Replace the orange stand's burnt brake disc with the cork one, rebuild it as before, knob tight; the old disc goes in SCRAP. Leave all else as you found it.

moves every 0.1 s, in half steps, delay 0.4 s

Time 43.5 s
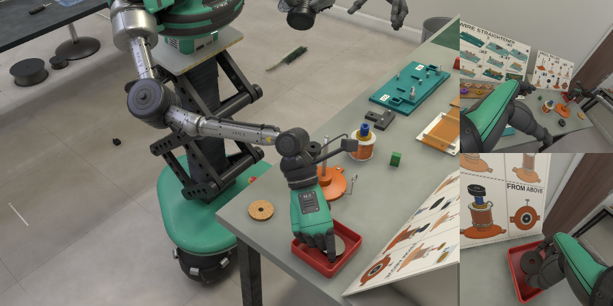C542 R539687389526597500500500400037t515510625i514579625m507545563r490543556l478542551e451643455 L584631522444549433425505566096t515512623i521394624m504394625r487393622l472396602e551669614

R500484500m500500506r500498505l501499506
R500468500m500500505r500500503
R500456500r500501503l500499504
R499452502r500500502l500500502
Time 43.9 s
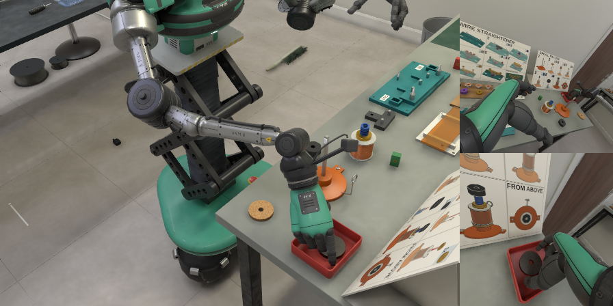C542 R539687389526597500500500400043t514507625i514586626m507544567r490543559l478540553e451643455 L584631522444549433425505566096t515512623i521394624m504394625r487393622l472396602e551669614

R499458502m500500501
R500468500r500499501
R501482498
hold
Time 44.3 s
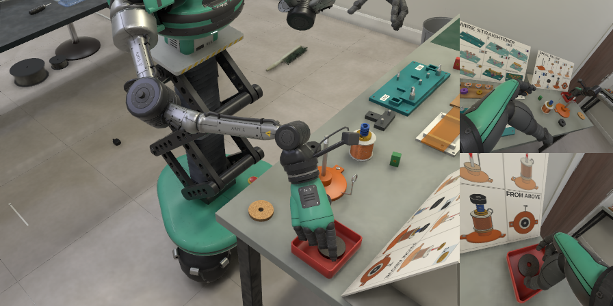C542 R539681388526597500500500400044t515507625i514587625m507544573r490541564l479539558e451641454 L584631522444549433425505566096t515512623i521394624m504394625r487393622l472396602e551669614

hold
hold
hold
Rt500496500i500506500
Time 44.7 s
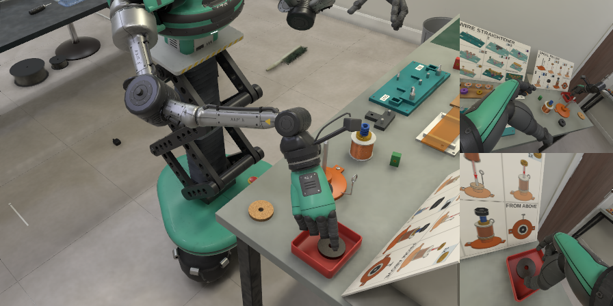C542 R539674389526597500500500400044t515507625i514587625m507544574r490540566l478539560e451639454 L584631522444549433425505566096t515512623i521394624m504394625r487393622l472396602e551669614

Rt500489500i500512500
Rt501484499i501516499
Rt501485498i501513498
hold
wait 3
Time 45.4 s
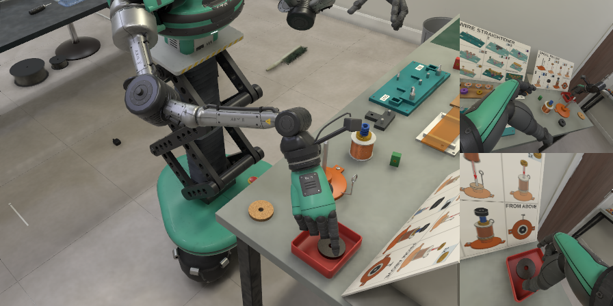C542 R539674388526597500500500400055t515500625i514596626m507544574r490540566l478539560e451639453 L584631522444549433425505566096t515512623i521394624m504394625r487393622l472396602e551669614

R479490516500504496500t500511502i500495502e466502494
R457486531500510489500t500516501i500489501e433512492
R433492548499516485500t500516498i500489501e405522497
R418502561499518480500t500511493i500489498e390524504
R411512567499520480500i500488490e381516511
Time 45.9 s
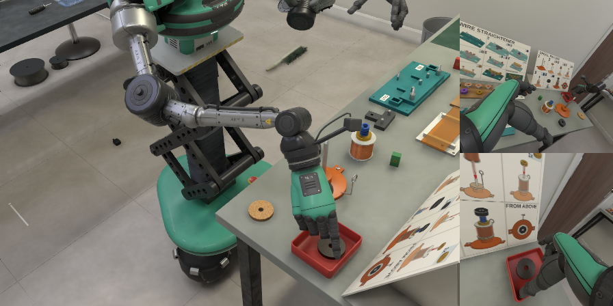C542 R539674388526597500500500400072t515488623i515606624m507544574r490540566l478539560e451639454 L584631522444549433425505566096t515512623i521394624m504394625r487393622l472396602e551669614

R411522567499520480500t500503494i500493493e383504517
R414528566501520481500t500503495i500496492
R418528561501520481500t500507496i500497501m500500499
R434522550501516485500t498501498i499499498m499500500
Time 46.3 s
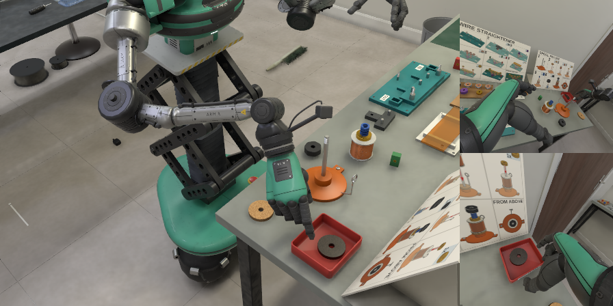C542 R527672398535593495490498401047t516506622i515593625m507544574r490540566l478539560e432643453 L584631522444549433425505566096t515512623i521394624m504394625r487393622l472396602e551669614

R454516538500510489500i500500499
R475510521t500497500m500500501
R492504505501502498500
hold
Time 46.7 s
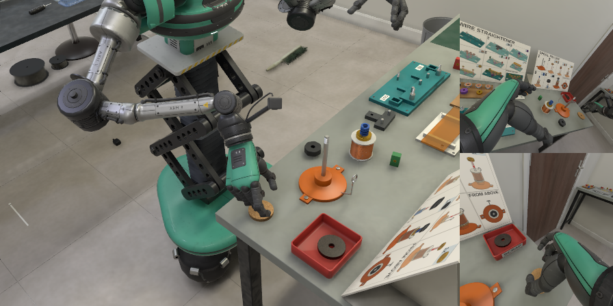C542 R511677410546588488477499403039t516510615i515584616m507544574r490540566l478539560e409642458 L584631522444549433425505566096t515512623i521394624m504394625r487393622l472396602e552670614

hold
hold
hold
hold
